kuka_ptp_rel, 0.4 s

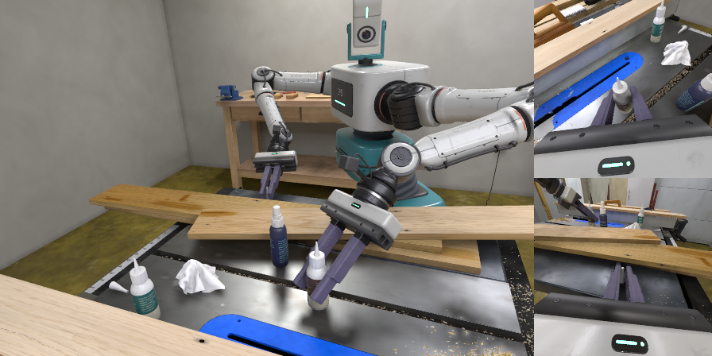R joints 100 15 -126 115 -27 -30 -51, 416 170 23, 33 88 -33, 93 -37 -7, 12. L joints 72 119 -86 123 -128 37 53, 394 602 42, 69 32 -64, 42 -91 0, 35. Torso joints 326. Camera 491 1056 424, -8 -93 -37, -99 12 -8

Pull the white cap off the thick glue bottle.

R: PTP_REL {A1 0.17, A2 -0.25, A3 -0.20, A4 0.34, A5 0.62, A6 -0.93, A7 -0.21}
R: GRIP(36.1)
L: PTP_REL {A1 0.09, A2 0.09, A3 -0.12, A4 0.12, A5 -0.25, A6 -0.09, A7 0.21}
L: GRIP(63.5)
